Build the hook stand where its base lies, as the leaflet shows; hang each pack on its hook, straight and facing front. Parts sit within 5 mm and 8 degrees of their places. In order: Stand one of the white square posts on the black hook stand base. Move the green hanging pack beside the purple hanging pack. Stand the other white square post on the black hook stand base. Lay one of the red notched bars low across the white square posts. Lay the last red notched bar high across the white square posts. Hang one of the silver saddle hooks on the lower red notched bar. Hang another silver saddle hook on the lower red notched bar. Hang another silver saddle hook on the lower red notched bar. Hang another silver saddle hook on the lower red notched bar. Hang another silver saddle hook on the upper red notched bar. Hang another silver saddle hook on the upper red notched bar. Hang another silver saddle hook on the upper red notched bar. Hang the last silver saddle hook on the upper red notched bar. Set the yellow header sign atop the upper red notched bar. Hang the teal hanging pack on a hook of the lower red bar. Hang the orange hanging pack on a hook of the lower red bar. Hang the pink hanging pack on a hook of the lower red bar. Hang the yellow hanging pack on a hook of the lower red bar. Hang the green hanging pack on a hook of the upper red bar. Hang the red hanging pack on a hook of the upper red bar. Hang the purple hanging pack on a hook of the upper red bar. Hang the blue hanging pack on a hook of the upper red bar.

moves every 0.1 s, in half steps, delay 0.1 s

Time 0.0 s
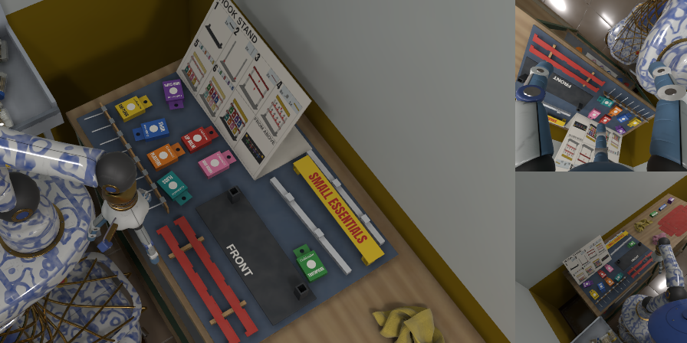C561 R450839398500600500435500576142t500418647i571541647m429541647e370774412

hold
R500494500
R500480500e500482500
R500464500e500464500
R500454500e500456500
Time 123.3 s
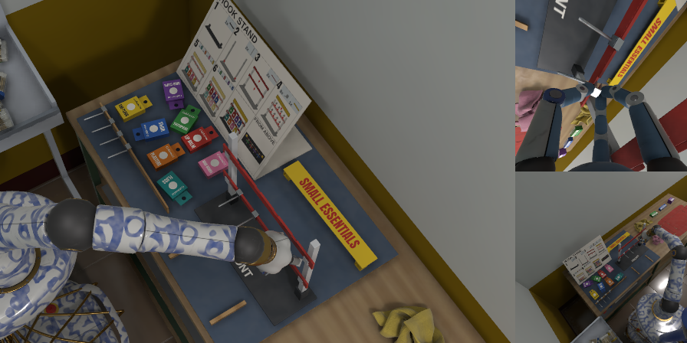C561 R535868397541587526573452548008t500480647i507504646m493504646e433786377

R501516502
R503510500
R505506504
R505502504500500497500
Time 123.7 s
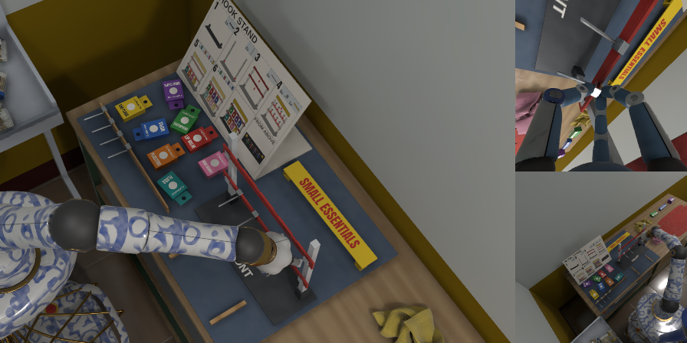C561 R535872398541587526572451549008t500480647i507504646m493504646e434787377

R504500502
hold
R501500502502500499500
hold
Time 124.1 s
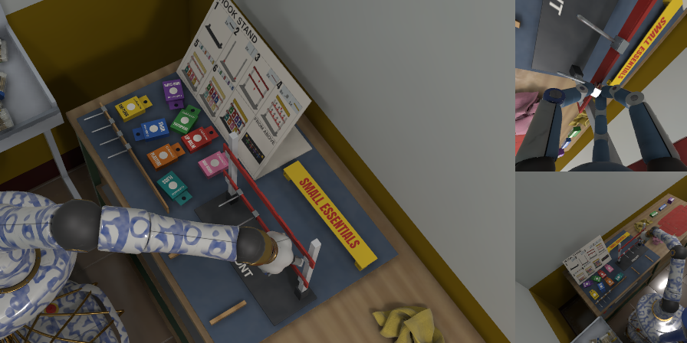C561 R536872398542587526572451549008t500480647i507504646m493503646e435788377

hold
hold
R500498500502500499500t500503499i499498499m501498499
R500496500502500496500t500501500i499500500m501500500
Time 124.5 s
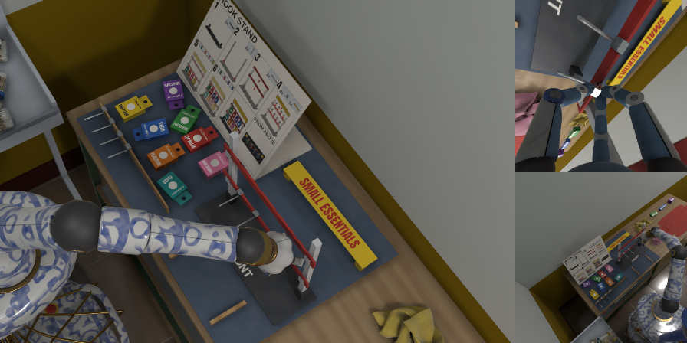C561 R536872398542587527571450549008t500480647i507504646m493503646e435788377

R500496500504500495500t500499500i501501500m499501500
R501496502504500495500t500498500i502501500m498501500
R501498502504500495500t500498500i503501500m497501500
R501498502504500495500
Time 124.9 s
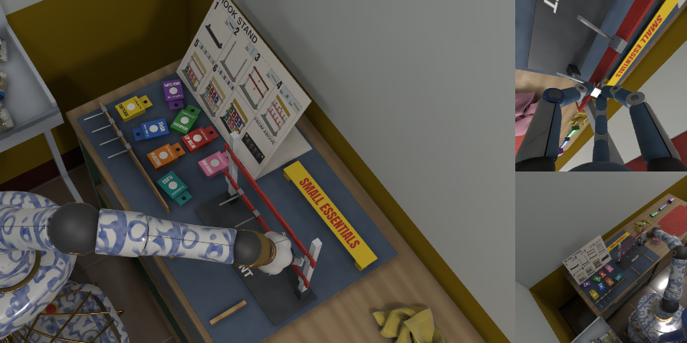C561 R537871399545585528570447548011t500478647i508505646m492505646e434787375

R501498502505500491500i502501500
R501498502509500488500i502501500m498501500
R503496500510500487500t500501500i505503500m495503500
R503496500510500487500t500502499i505503500m495503500
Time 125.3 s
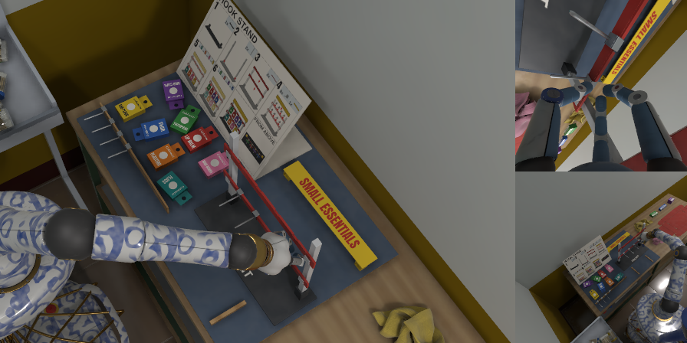C561 R537871399550580532566440546015t500477647i511505646m490505646e432787372

R495488496t500504499i504503500
R487480493t500504499
R488484494t500503500
Rm499501500
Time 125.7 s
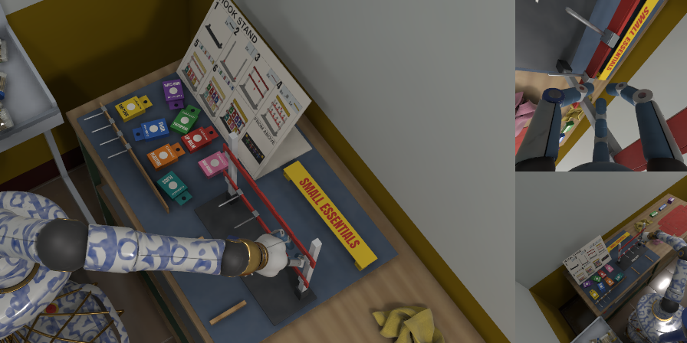C561 R536868398555576535562435543020t500480646i515509646m485508646e429786368

hold
hold
hold
R478494507498500501500t500494500i505503500m495503500
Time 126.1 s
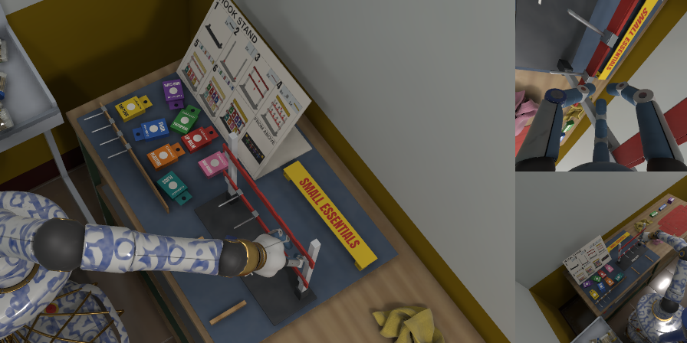C561 R536868398555576535562435543020t500482646i515509646m485509646e429786367

R452492517494500505500
R432496533492502509500
R420506550490502513500
R410512563488502517500
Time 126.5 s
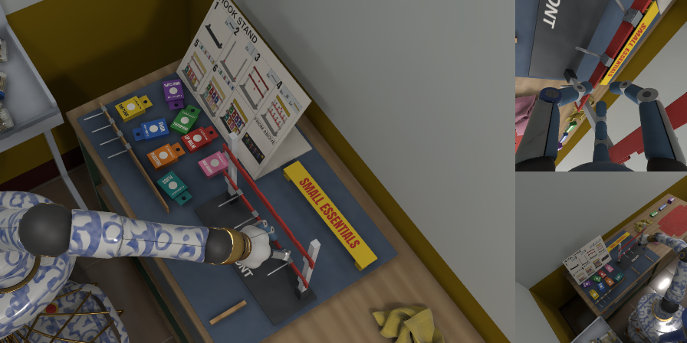C561 R525867403552579532565439545031t500476646i520511646m480511646e423779371

R403516571486502521500
R401516577484504522500
R402518579484504522500
R405518579486502524500
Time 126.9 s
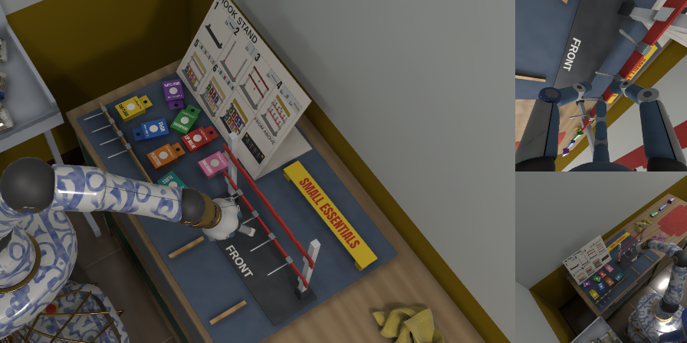C561 R505871418541588522574453549032t500476646i520512646m480512646e415769388

R407518580486500524500
R408520584487500523500
R408522587488502520500
R409524588489502519500
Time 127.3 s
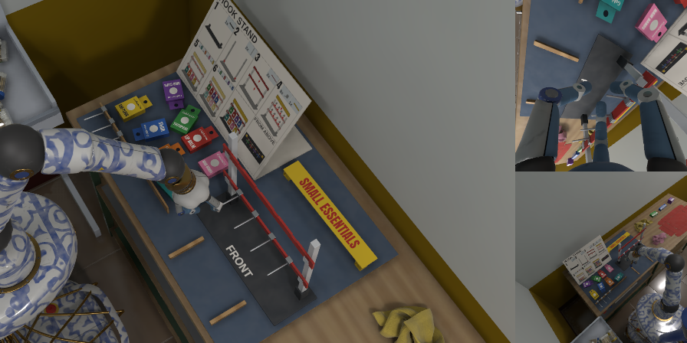C561 R484875435527595513580470552032t500476646i520512646m480512646e409765402

R410524590491500517500
R413524590492500516500e500506538
R416524588494500515500
R418526587496498511500
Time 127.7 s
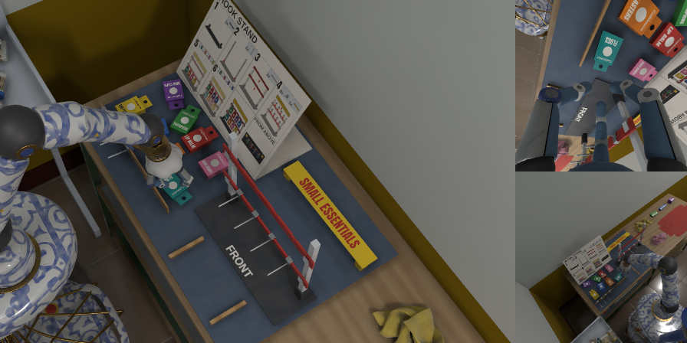C561 R466881454516598506583483553032t500476646i520512646m480512646e407766412

R418528590496498511500
R419530591497500510500
R426532591499500508500
R433532580499498506500
